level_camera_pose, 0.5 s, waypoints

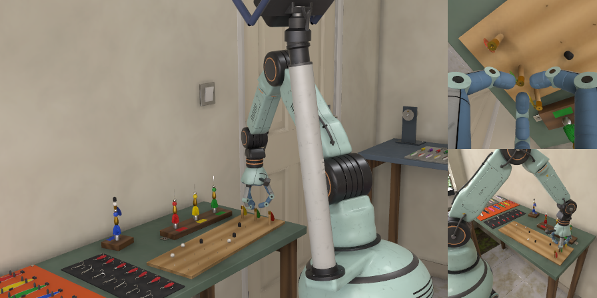R 95 619 1838, 0 100 0, -99 0 11, 21, tips 0 -18 132, 16 9 132, -16 9 132. Base. Camera 679, -1 22 98, 100 2 0
R524655710500600500401500511021t500500500i500500500m500500500 B500500500

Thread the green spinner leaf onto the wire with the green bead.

R523659710500600500401500511011t500505500i496498500m504498500
